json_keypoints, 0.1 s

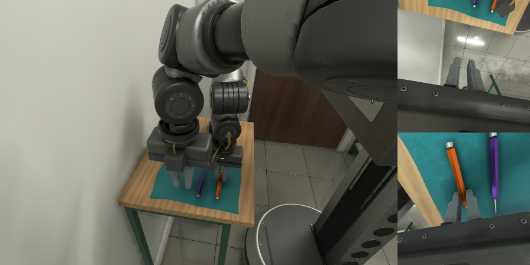R 444 46 21, 0 0 -100, 99 -15 0, 11. L 538 217 206, 0 0 -100, -99 15 0, 14. Base. Camera 489 521 589, 4 -77 -63, -100 -5 0
{"right": {"points": [444.1, 46.1, 141.1, 428.5, 48.5, 21.1, 459.0, 43.8, 21.0]}, "left": {"points": [538.5, 216.8, 326.5, 521.6, 219.3, 206.5, 555.2, 214.2, 206.5]}, "base": [0.0, 0.0, 0.000]}

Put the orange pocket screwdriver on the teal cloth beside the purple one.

{"right": {"points": [445.1, 46.2, 134.4, 422.3, 49.4, 14.4, 467.5, 42.5, 14.3]}, "left": {"points": [538.4, 216.7, 326.6, 521.5, 219.2, 206.6, 555.2, 214.0, 206.6]}}
